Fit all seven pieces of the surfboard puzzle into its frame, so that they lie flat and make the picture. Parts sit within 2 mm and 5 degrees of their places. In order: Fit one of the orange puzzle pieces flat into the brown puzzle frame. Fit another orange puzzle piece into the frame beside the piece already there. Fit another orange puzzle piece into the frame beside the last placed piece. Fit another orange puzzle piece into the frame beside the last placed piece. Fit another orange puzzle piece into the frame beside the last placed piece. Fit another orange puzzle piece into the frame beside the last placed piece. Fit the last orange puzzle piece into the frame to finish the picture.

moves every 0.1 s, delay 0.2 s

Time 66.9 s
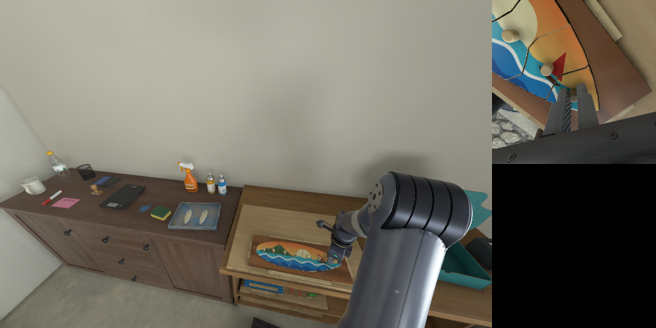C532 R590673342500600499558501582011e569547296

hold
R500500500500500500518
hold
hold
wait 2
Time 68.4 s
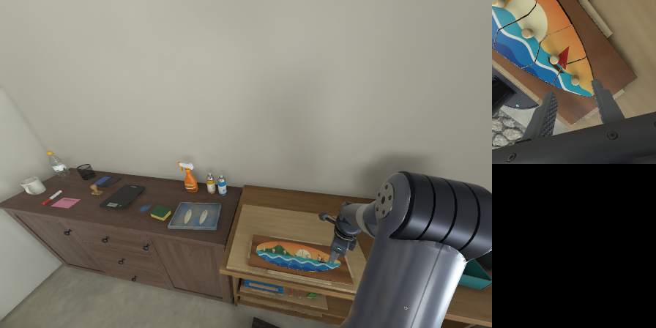C532 R590657341500600499558501582054e563539284

R497472485
R499485491
R500494497
hold
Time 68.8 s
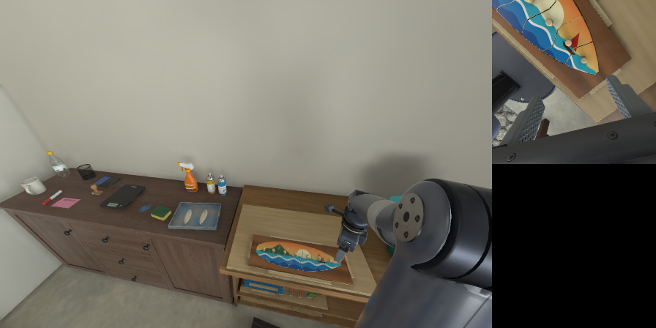C532 R589643336500600499558501582086e559535275

hold
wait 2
R501501500
hold
hold
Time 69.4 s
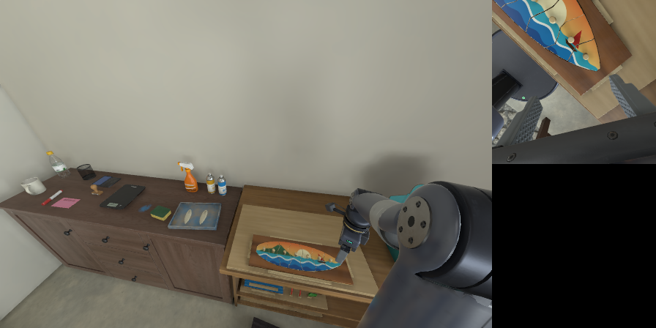C532 R589642335500600499558501582088e558534273

hold
hold
hold
hold
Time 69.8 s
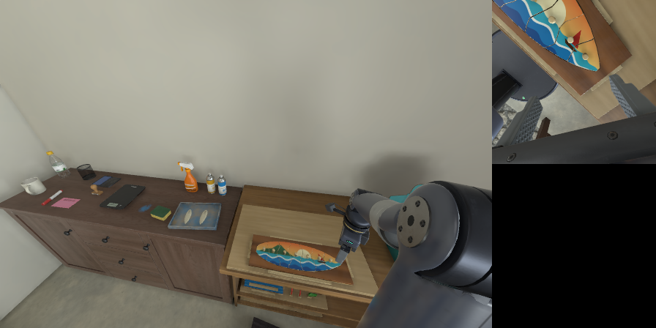C532 R589642335500600499558501582088e559535274

hold
hold
hold
hold
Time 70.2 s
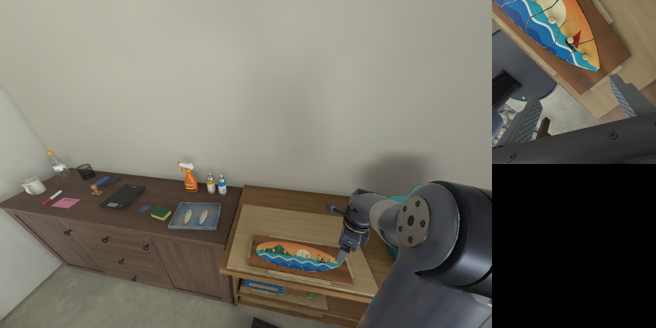C532 R589642335500600499558501582088e559535274

done
